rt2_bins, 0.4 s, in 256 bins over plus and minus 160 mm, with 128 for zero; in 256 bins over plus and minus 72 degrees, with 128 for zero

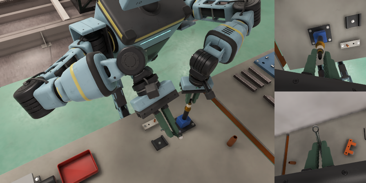R 555 -287 1208, 76 5 -65, -8 -98 -16, 8. L 437 -33 1013, 0 0 -100, -54 -84 0, 17. Base. Camera 708 -525 1691, -50 39 -77, 60 80 2

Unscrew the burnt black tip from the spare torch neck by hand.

0 128 128 128 128 128 128 255 128 128 128 128 128 46 215 128 128 128
